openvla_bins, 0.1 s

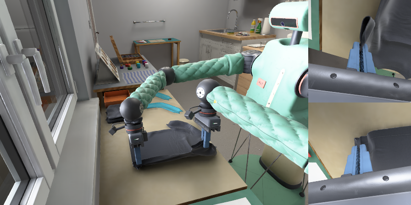R -61 230 731, 11 98 14, -21 -12 97, 4. L 199 160 717, 2 96 27, -23 -26 94, 4. Base. Camera 577, -4 -89 -45

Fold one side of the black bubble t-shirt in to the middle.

127 126 129 122 129 128 14 127 121 134 125 128 128 4 128 128 128
